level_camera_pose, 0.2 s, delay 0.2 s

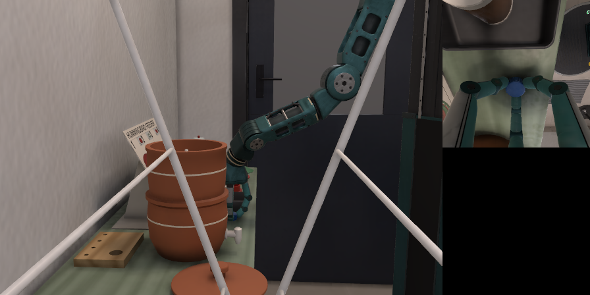R 26 400 1242, 0 100 1, 80 1 -60, 28, tips 0 -24 151, 19 11 151, -19 11 151. Base. Camera 418, 0 17 99, 100 1 0
R507600560500600501580501440028t500500500i500500500m500500500 B500500500

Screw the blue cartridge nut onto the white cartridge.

R507594560500600501580501440012t500514495i483491492m517491492
